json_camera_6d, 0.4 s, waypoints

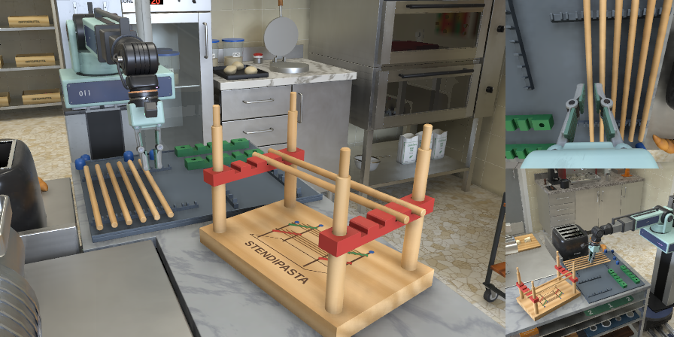R -227 -13 1042, 8 98 17, -92 14 -36, 16. Base. Camera 437, 0 -93 -36
{"arm": {"position": [-0.227, -0.013, 1.042], "rotation": [0.380, 0.131, -0.916, -0.921, 0.139, -0.363], "gripper": 0.016}, "base": [0.000, 0.000, 0.000]}

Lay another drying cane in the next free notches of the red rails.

{"arm": {"position": [-0.227, 0.024, 1.056], "rotation": [0.380, 0.131, -0.916, -0.921, 0.139, -0.363], "gripper": 0.016}, "base": [0.000, 0.000, 0.000]}
